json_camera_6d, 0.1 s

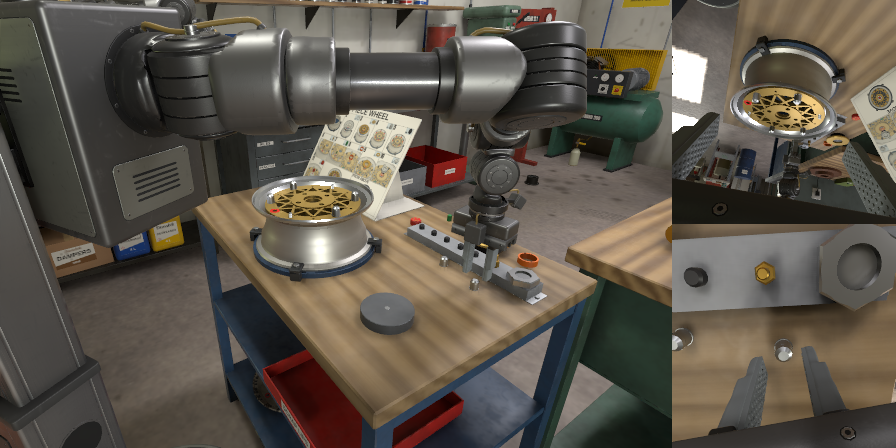R 284 93 807, 1 90 43, 68 30 -66, 32. L -267 -305 1042, 44 89 -9, 72 -30 62, 110. Base. Camera 477, -1 -90 -43
{"right": {"position": [0.284, 0.093, 0.807], "rotation": [0.730, -0.299, 0.614, 0.683, 0.305, -0.664], "gripper": 0.032}, "left": {"position": [-0.267, -0.305, 1.042], "rotation": [-0.527, 0.339, 0.779, 0.724, -0.300, 0.621], "gripper": 0.110}, "base": [0.000, 0.000, 0.000]}

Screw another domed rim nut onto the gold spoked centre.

{"right": {"position": [0.283, 0.095, 0.808], "rotation": [0.731, -0.299, 0.613, 0.682, 0.305, -0.664], "gripper": 0.032}, "left": {"position": [-0.267, -0.305, 1.042], "rotation": [-0.527, 0.340, 0.779, 0.724, -0.300, 0.621], "gripper": 0.110}, "base": [0.000, 0.000, 0.000]}
